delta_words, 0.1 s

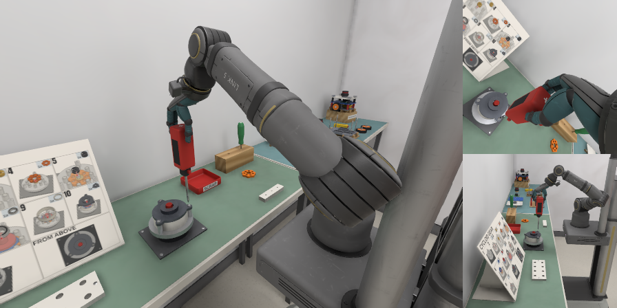R -123 166 503, 0 100 1, -71 -1 70, 36, tips 13 14 104, 19 62 105, 3 63 105. Base. Camera 453, -1 39 92, 100 1 0

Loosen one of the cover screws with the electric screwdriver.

R right 1 down 2 tipaway 0 close 15t504535487i498476493m500486496 B500500500
